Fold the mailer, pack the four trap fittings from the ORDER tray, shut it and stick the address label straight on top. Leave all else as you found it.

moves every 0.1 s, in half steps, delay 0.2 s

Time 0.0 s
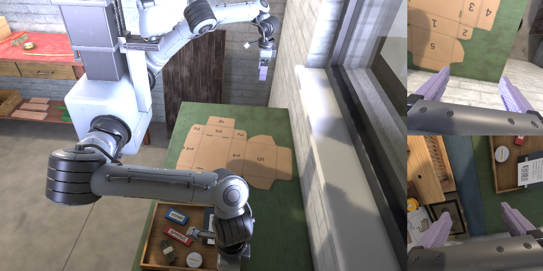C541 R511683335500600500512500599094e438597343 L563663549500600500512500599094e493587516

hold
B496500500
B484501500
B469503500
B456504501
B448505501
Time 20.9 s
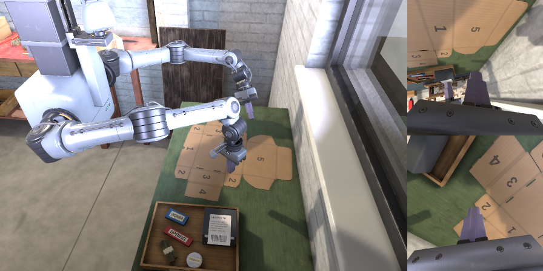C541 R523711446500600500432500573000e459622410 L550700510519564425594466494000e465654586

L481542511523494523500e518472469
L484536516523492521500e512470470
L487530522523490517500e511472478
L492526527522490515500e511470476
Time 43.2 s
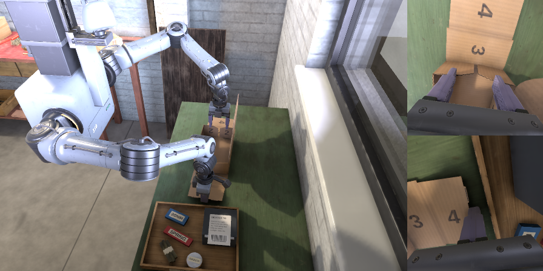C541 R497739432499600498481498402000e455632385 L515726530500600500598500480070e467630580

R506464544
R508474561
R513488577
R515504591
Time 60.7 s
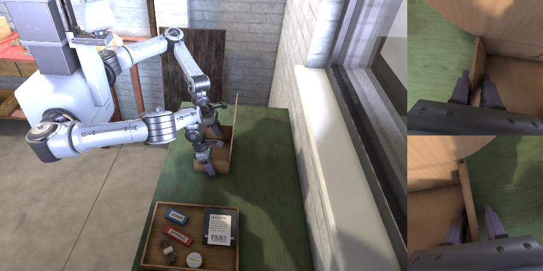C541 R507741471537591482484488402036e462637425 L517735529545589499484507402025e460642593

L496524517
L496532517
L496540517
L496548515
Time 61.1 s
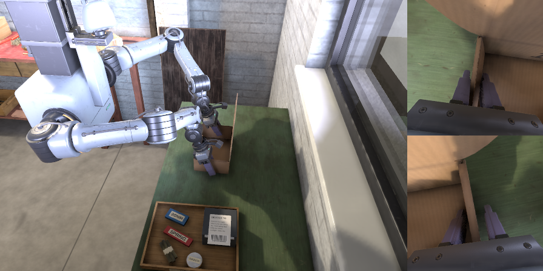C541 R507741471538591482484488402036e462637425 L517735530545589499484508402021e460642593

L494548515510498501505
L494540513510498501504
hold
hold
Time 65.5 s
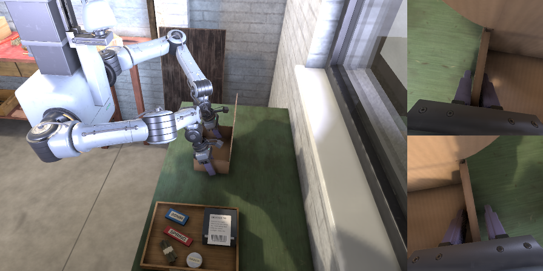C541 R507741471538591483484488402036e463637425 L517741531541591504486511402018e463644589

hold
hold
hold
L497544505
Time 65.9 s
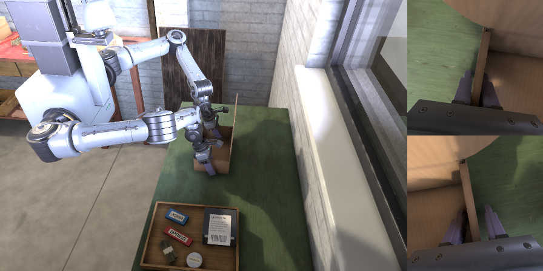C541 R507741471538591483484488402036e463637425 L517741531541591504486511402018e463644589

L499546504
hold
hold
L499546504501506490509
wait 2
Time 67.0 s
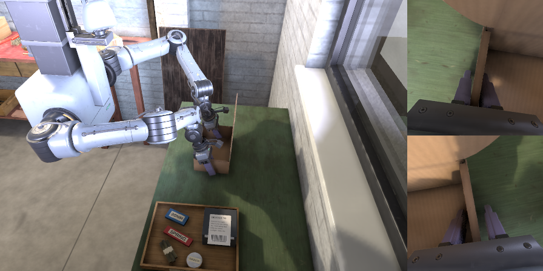C541 R507741471538591483484488402036e463637425 L517741531540591505486511402018e463644589

R490468501
R482418502501500492500
R479386497525500489500e485420419
R479386491545498490500
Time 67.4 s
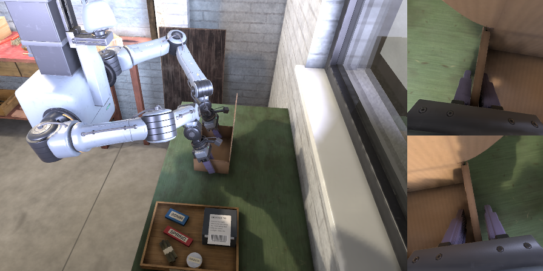C541 R506735472539590483484488402036e462635424 L517741531540592504486511402018e463644589

R484426490533498493500
R492476497
R494500503504500499500
hold
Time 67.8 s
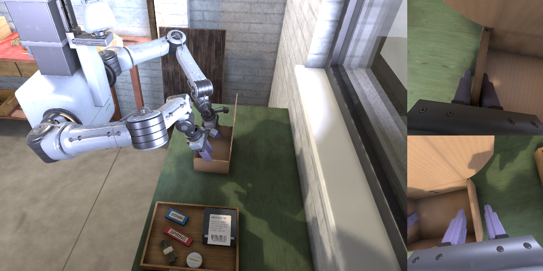C541 R503716471544590503485511402036e458622404 L517741531540592504485511402019e463644589

hold
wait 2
R495504497 L498544502500504488500
R493504495
hold
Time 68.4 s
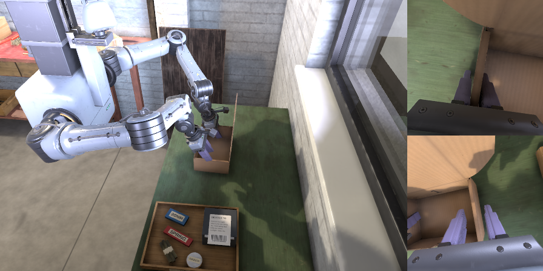C541 R503716471545589504485512402036e458622403 L517741531540592504485511402019e463644589

hold
hold
L494530503500502488500
L492516503500500488500
L490504503
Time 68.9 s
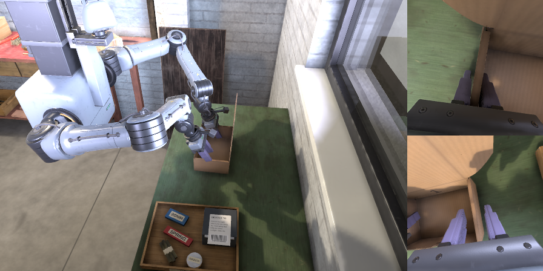C541 R503716471545589504485512402036e458622403 L517741531540592504485511402019e463644589

L492496503
L494498503
hold
hold
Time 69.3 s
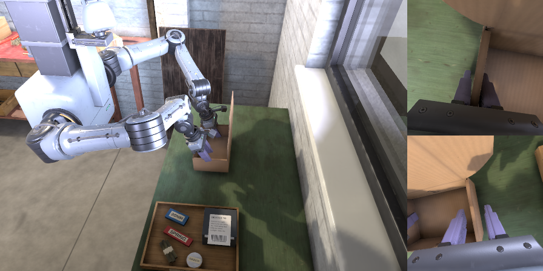C541 R502716470545589504485512402036e458622403 L516740532544590504487511402019e462644591

L500512500503502506507
L500516500503500510516
L500514500503500506500
hold
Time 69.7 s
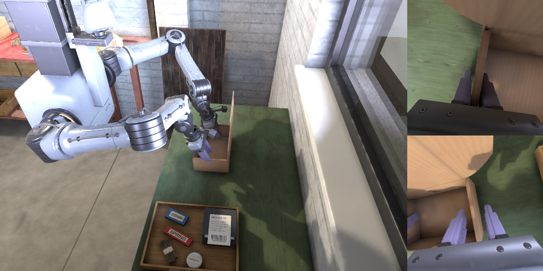C541 R502716470545589504485512402036e458622403 L516740532541591505486511402018e462644590

hold
hold
hold
hold
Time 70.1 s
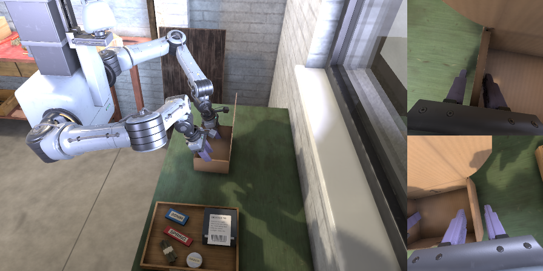C541 R502716470545589504485512402036e458622403 L517741532539592505486512402034e463644589

hold
L496494499499500494500
L496484501499502490500
L500480502
L502484502e497488505
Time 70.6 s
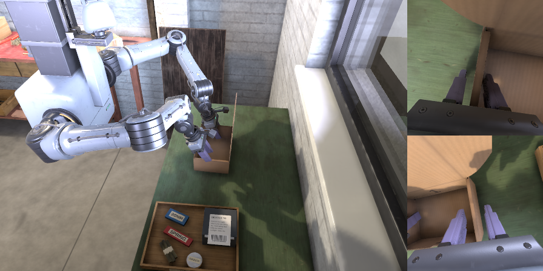C541 R502716470545589504485512402036e458622403 L516740532540592506486512402034e463643589

L502492500e500492500
Le500498500
hold
L500500500500500500481
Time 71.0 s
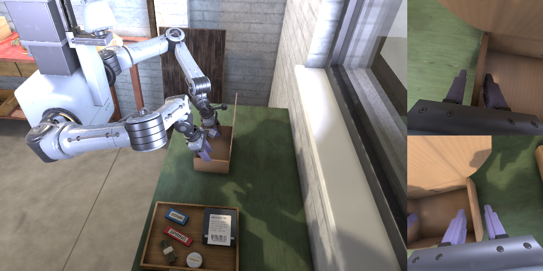C541 R502716470545589504485512402036e458622403 L516737532543590505486512402034e462641590

hold
hold
hold
hold
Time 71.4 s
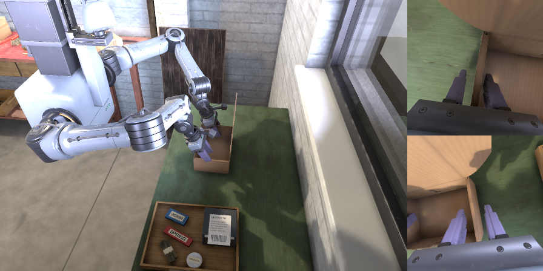C541 R502716470545589504485512402036e458622403 L516737532543590505486512402034e462642591

hold
hold
hold
hold
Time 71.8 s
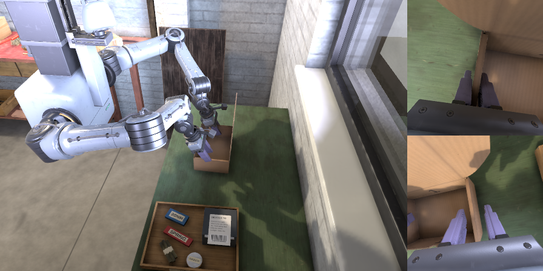C541 R502716470545589504485512402036e458622403 L516737532543590504486512402017e462642591

hold
L502502500
hold
hold
L500502500502500500519
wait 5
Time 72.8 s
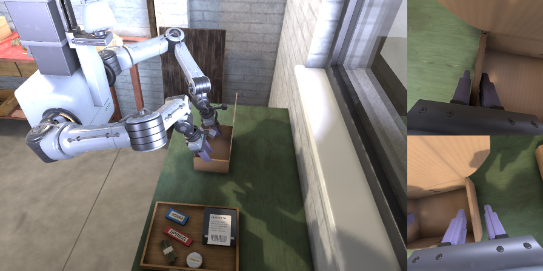C541 R502716470545589504485512402036e458622403 L516737532543590504485512402028e462642591

hold
hold
R477502449 L502500500500500498479
R451502396500502500500
R440502373501510504500 L497502496
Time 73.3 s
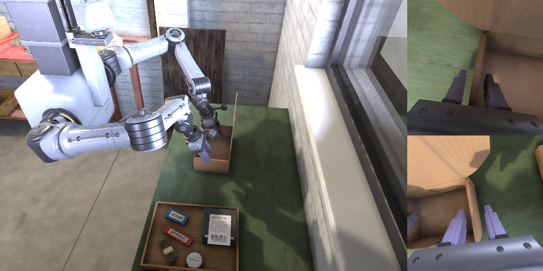C541 R502716470545589504485512402036e458622403 L516737532543590505485512402036e462642590

R443502377501520508504e452492404
R445502380502532512500e447488410
R443502379502540516508e444494415
R441502377502542518500e438502418
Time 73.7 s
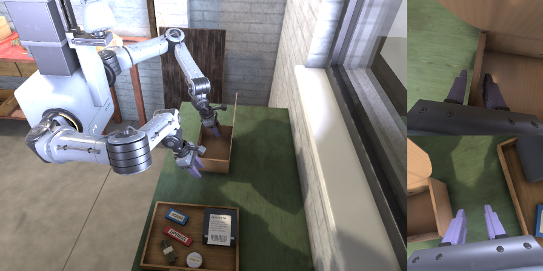C541 R491717446543590501477512403036e449621380 L516737532543590505486512402025e462642591

R443502377502542518500e430506419 L500500498
R443504377502542518500e423510422 L498500486
R443502377502542518500 L496502470
R445502376502542516500 L493502448
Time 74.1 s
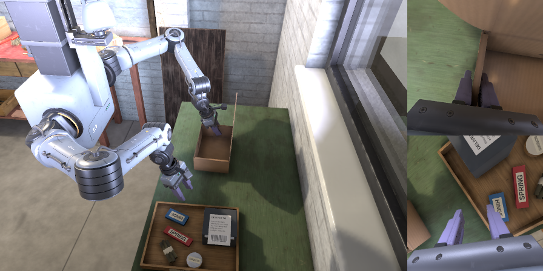C541 R478717419530595492448510415044e435621361 L516737532543590504485511402017e461642591

R445512382502542516500 L491500433
R457546407500536514500 L489500423e539498428
R471576437500528512500e479536481 L489502421e540496424
R485556468501516506500e497520496 L489500421
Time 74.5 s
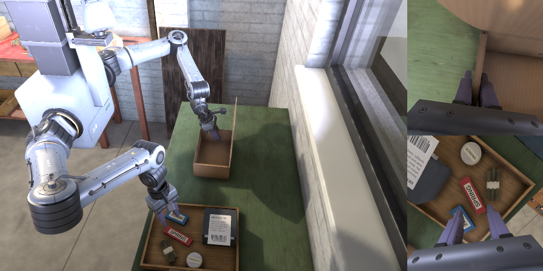C541 R465718392515598488423504437044e415627345 L515737522544590504486511402017e467642583

R495520491 L487500421
L489502435
L493500452
L497500476502500502500
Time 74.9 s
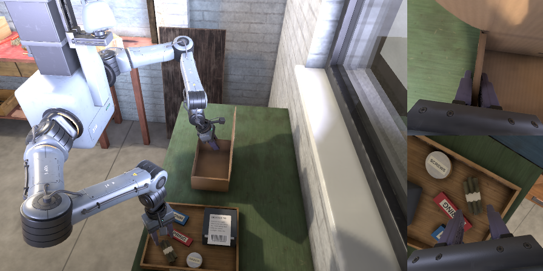C541 R461729384508599487415500448044e412632343 L512737504544590504486511402017e474642567

hold
R500500500
hold
hold
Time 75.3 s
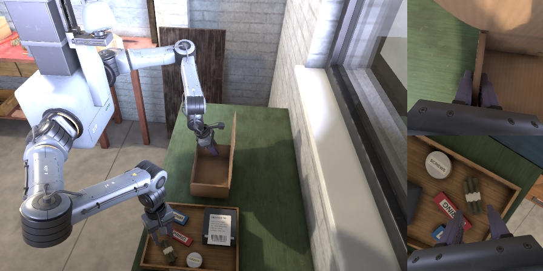C541 R461729384508599487415500448044e412632343 L511737497543590504486511402017e475643560

hold
R502498502
R504498501 L500500502
R504498501
L500500502
hold
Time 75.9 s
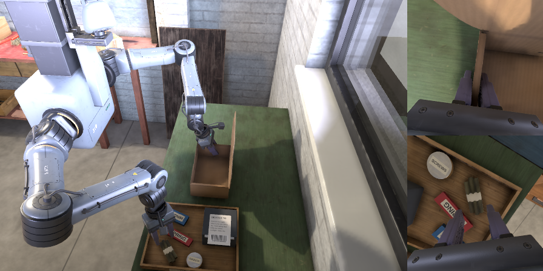C541 R462729384508599487415500448044e412631343 L511737497543590504486511402017e475643561

hold
R496520501 L500500502502500500519
R496540501
R496544501
R500538500500500500496
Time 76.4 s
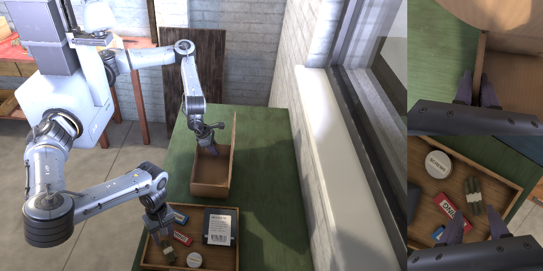C541 R461732384508599487415500448044e413632343 L511737497543590504486511402017e475643561

R500530500
R500524500
hold
R500504500500502500496
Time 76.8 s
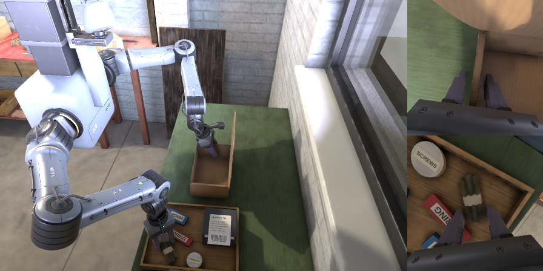C541 R461740384508599486415500448044e415636343 L511737498543590505486512402036e475643560

R500500500
R500500500500500500496 L500500500
hold
R500500500500500500496
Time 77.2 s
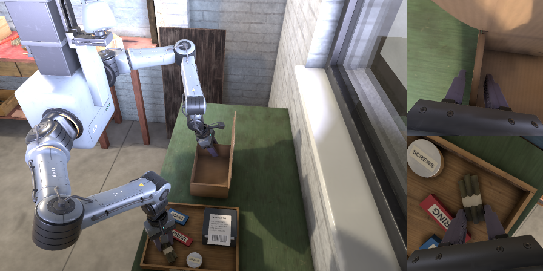C541 R461741384508599486414500448033e416636344 L511737498543590505486512402036e476643560

hold
R500500500500500500496
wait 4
L500500498
hold
hold
hold
R500444500 L492464503e497466505
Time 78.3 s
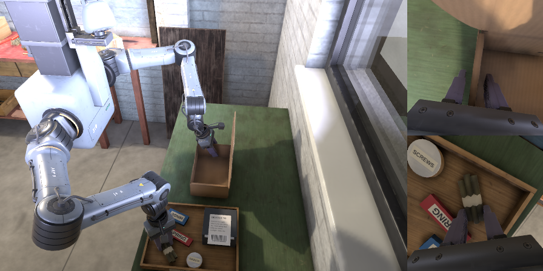C541 R461741384508599486415500448033e416636343 L511737497543590505486512402036e476643560

R503392506500496500500 L484430504e492426503
R514386526500482500500 L484416502e488410500
R526408555498466502500 L483420506500502502500e483420506
R540446587498458502500 L486420514503520506500e475438536
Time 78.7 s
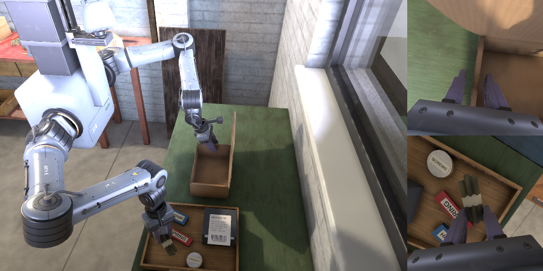C541 R462726385509599487416500446033e412632343 L509727498544590505486512402036e475635560

R549484608500456500500 L489422522505538509500e468454561
R553500618502454500500 L490424532506556513500e457464585
R555502618502454500500 L493430539506570515500e450472592
R555502618500456500500 L502432544506576515500
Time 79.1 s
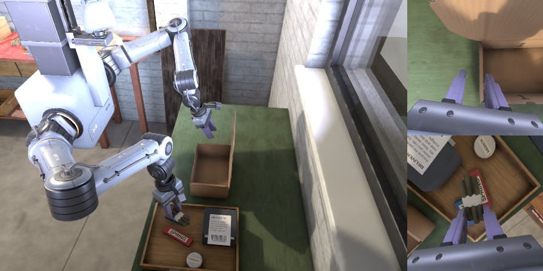C541 R471716405512599489438499422033e425622352 L506709502539592499466513407036e469621567

R555500618500456500500e573488591 L512432543508576517497
R555500618502454500500e561490593 L531438532508576517500
R554500616502456500500e555498593 L551446519508576517497
R554500614500470500500e552506598 L565460505508576517500
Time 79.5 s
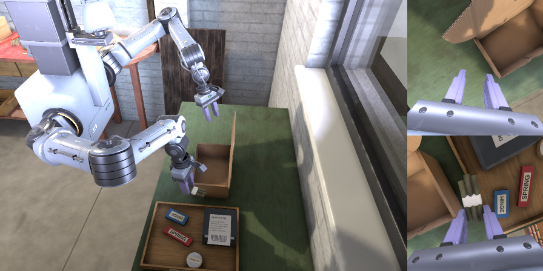C541 R483717431514599494468499405033e443619372 L507694511523596486420510441036e459615584

R554504614500482498500e545506607 L576472494506574515500
R551518610 L577492487506564513500
R548536598 L572508484505548509500
R533574562502500500500 L545510488503526504500
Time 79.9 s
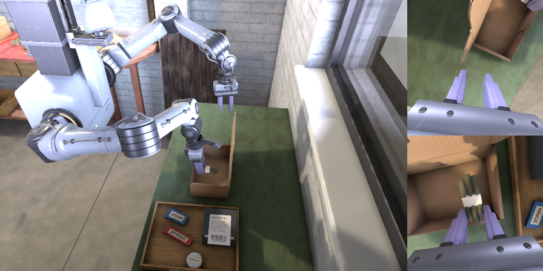C541 R495718457515599497488499401033e455620394 L522686511501599484400500493033e463610573

R517604522
R505594503 L500502502
R502562498500500498510
R503534495500500498508
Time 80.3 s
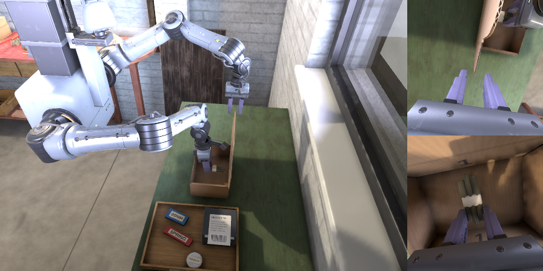C541 R501735469514599498489500401033e461631411 L530688509495599486401497510033e468610556

R501516496
R499508496 L500500500500502500500
hold
hold
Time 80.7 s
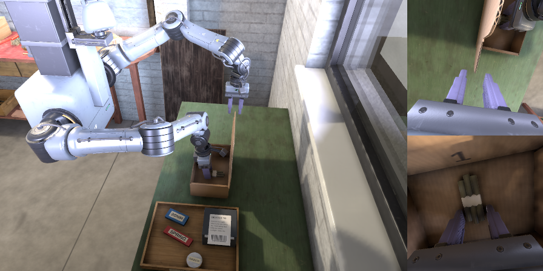C541 R502742468515599498489500401042e462637412 L530688509496599486401497510033e468610557

hold
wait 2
R498446500e493458495
R496394499500502500500
R489382481500504500500
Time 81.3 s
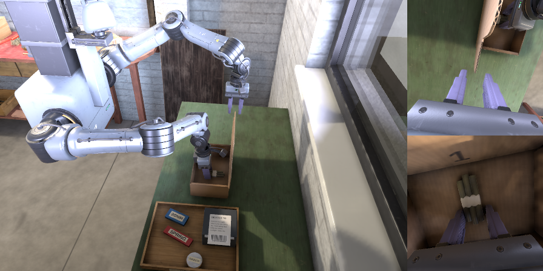C541 R501741468515599498489500401041e462637412 L530688509496599486401497511033e468610557

R476402459500506502500
R464442426500512500500
R452478400500518500500
R446496388498518502500e462488398
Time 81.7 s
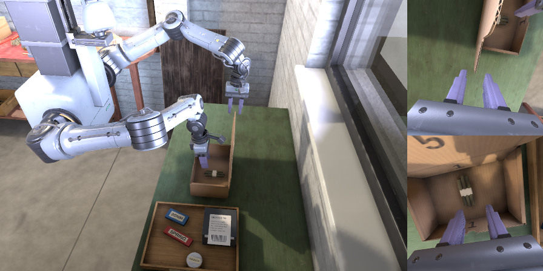C541 R498718462515599498485500401041e458622404 L530688509496599486401497511033e468610557

R448502386498518502500e454488399
R448502388500518500500
R446504388500518500500
R446502388498518500500
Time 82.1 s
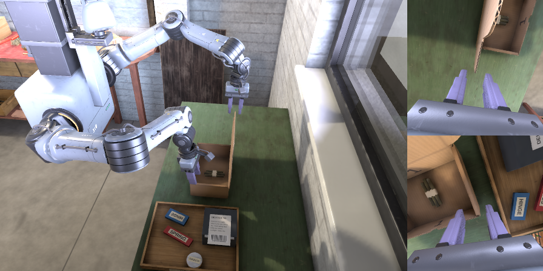C541 R486717437515599495471500404041e450619382 L530688510496599486401497511033e468610557

R449502390498520502500e425508411
R448504388500520502500e416514417
R451512394500518500500e412522421
R461548419500514500500e440536446
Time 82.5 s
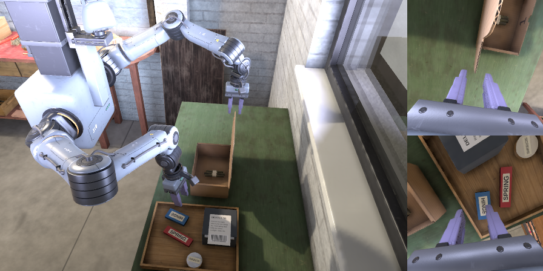C541 R474717413514599493458500409041e434621361 L530688509496599486401497511033e468610557

R475576447498512500500
R488556473
hold
R502500498500500500500
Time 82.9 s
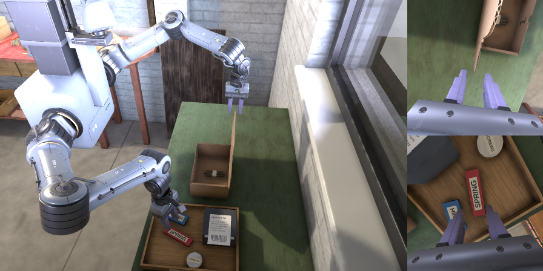C541 R467728397513599491448499414041e421628348 L530688510496599486401497511033e468610557

hold
R500502502500500500503
R498520502
R498538500
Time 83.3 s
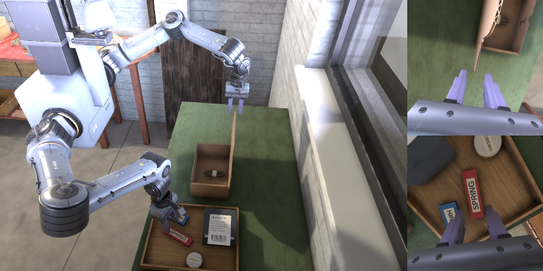C541 R467729396513599491448499414041e420630347 L530688509496599486401497511033e468610557

R498542500
R498538500500500500496
R500530500500500500496
R500524500
